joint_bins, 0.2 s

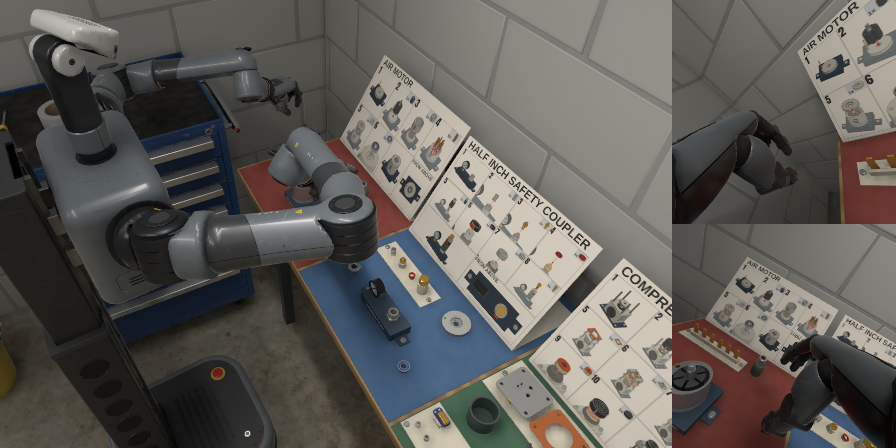R joints 86 52 -85 115 -139 64 -81, 534 17 979, 19 19 -96, 98 1 20, 78, tips 17 -1 123, 28 94 125, 6 94 125, -13 40 67. L joints 21 73 -18 109 -153 69 -118, 610 377 987, 29 20 -94, -84 -42 -34, 9, tips 17 -29 124, 25 -64 125, 6 -44 75, -13 -40 67. Torso joints 671. Base. Camera 28 -845 1861, 36 60 -71, 86 -52 0

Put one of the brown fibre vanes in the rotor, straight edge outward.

127 156 125 144 125 127 126 207 128 128 128 128 128 128 128 128 128 128 128 128 139 116 117 121 121 133 123 23 128 128 128 128 128 128 128 128 128 128 128 128 128 128 128 128
